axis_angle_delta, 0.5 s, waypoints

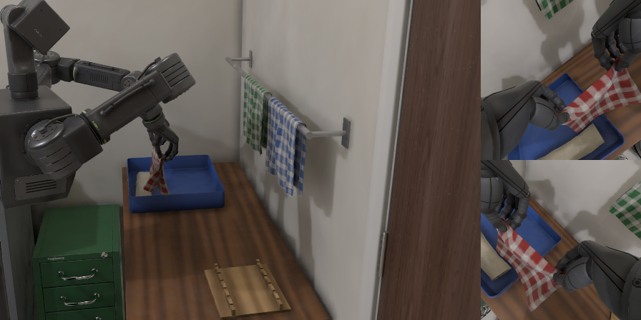R 439 130 212, -17 17 -97, 98 -10 -19, 2, tips 13 34 103, 17 48 104, 4 50 105, -11 46 102, -23 47 92. L 469 255 212, -24 -7 -97, -92 35 20, 1, tips 14 -35 103, 17 -49 105, 3 -48 105, -10 -45 102, -23 -46 91. Base. Camera -183 -1418 781, 47 82 -33, 87 -49 2

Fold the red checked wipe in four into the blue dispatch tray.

right position: 0.6 -0.2 -0.3; rotation: 0.03 1.00 -0.02 0.7; gripper: 0.0; thumb: 0.1 0.6 -0.2; index: 0.0 -0.5 -0.2; middle: 0.0 -0.2 -0.1; ring: 0.0 0.0 0.0; little: 0.0 0.0 0.0
left position: 0.6 -0.1 -0.3; rotation: 0.14 0.99 -0.02 0.3; gripper: 0.0; thumb: -0.1 -0.6 -0.2; index: 0.0 0.6 -0.2; middle: 0.0 0.1 0.0; ring: 0.0 0.1 0.0; little: 0.0 0.0 0.0
base: 9.3 -2.7 10.4
